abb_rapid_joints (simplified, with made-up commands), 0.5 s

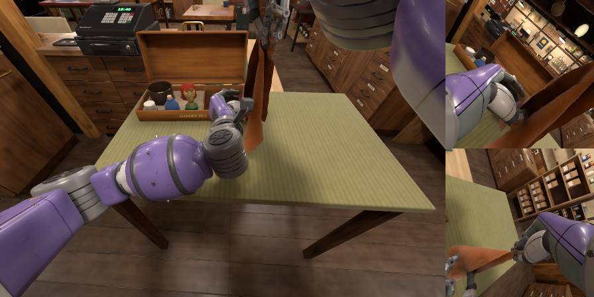R joints 150 -16 -132 25 103 -115 69, 593 -72 327, -35 -24 -91, 55 -83 0, 0, tips 13 39 125, 24 47 125, 6 50 125, -10 43 55. L joints 83 21 -70 115 -20 -87 154, 595 -27 187, 78 -59 -22, -60 -80 0, 24, tips 15 -27 124, 24 -67 125, 7 -66 125, -11 -40 66. Torso joints 363. Base. Head 3 48. Camera 185 4 440, 67 3 -74, 5 -100 0
T_ROB_R: MoveAbsJ [149.7,-15.5,-131.7,25.0,102.8,-115.2,68.9], v10, fine, tool0;
T_ROB_R: g_MoveTo 0.0;
T_ROB_R: Set_thumb [13.4,39.2,125.0];
T_ROB_R: Set_index [23.8,47.4,124.7];
T_ROB_R: Set_middle [6.3,49.8,125.4];
T_ROB_R: Set_ring [-10.1,42.8,55.4];
T_ROB_L: MoveAbsJ [82.5,21.4,-70.5,115.5,-20.5,-86.7,154.4], v10, fine, tool0;
T_ROB_L: g_MoveTo 24.1;
T_ROB_L: Set_thumb [15.2,-27.2,124.1];
T_ROB_L: Set_index [23.6,-66.5,125.3];
T_ROB_L: Set_middle [6.5,-66.2,125.4];
T_ROB_L: Set_ring [-10.5,-40.2,65.7];
Set_torso [362.7];
Set_base [0.0,0.0,0.0];
Set_head [2.7,48.0];

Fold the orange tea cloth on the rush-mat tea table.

T_ROB_R: MoveAbsJ [149.7,-15.5,-131.7,25.1,102.8,-115.1,69.0], v10, fine, tool0;
T_ROB_R: Set_thumb [16.4,57.2,118.5];
T_ROB_R: Set_index [21.3,40.8,122.4];
T_ROB_R: Set_middle [5.7,42.3,121.6];
T_ROB_R: Set_ring [-10.1,42.6,55.7];
T_ROB_L: MoveAbsJ [72.8,20.5,-65.8,113.8,-27.8,-80.9,152.0], v80, fine, tool0;
T_ROB_L: g_MoveTo 24.0;
T_ROB_L: Set_thumb [15.1,-27.8,123.5];
T_ROB_L: Set_index [23.8,-65.8,125.1];
T_ROB_L: Set_middle [6.5,-66.5,125.4];
T_ROB_L: Set_ring [-10.1,-40.3,65.6];
Set_base [0.2,-0.1,0.0];
